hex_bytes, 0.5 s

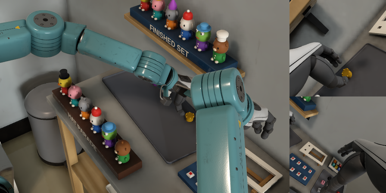R 187 582 518, 0 100 0, 82 0 57, 96, tips 15 -12 123, 21 106 124, 4 106 125. L 131 785 832, 9 99 5, -90 10 -42, 38, tips 15 -20 124, 24 -74 125, 6 -74 125. Base. Camera 832, 0 66 75, 100 0 0

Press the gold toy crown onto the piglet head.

80080080080080080000080080080080080080080080080080780D8E0800800800B0F7FE7CE800800832800801841800800800800
